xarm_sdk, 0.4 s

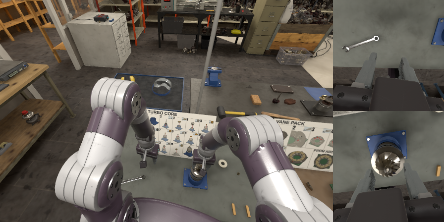R 384 -48 1056, 1 0 -100, 18 -98 0, 58. L 331 199 1092, 0 0 -100, 0 -100 0, 46. Base. Camera 21 24 1790, 67 19 -72, 28 -96 0
right.set_servo_cartesian([383.7, -47.7, 1056.4, 180.0, -0.6, 10.4])
right.set_gripper_position(526)
left.set_servo_cartesian([331.3, 199.1, 1092.4, -180.0, -0.3, -0.2])
left.set_gripper_position(414)
base.move(0.0, 0.0, 0.0)

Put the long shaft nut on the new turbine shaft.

right.set_servo_cartesian([406.3, -103.7, 1090.9, 180.1, -0.3, 19.4])
right.set_gripper_position(273)
left.set_servo_cartesian([330.2, 199.0, 1092.7, -179.9, -0.3, -0.2])
base.move(-0.1, 0.0, 0.0)
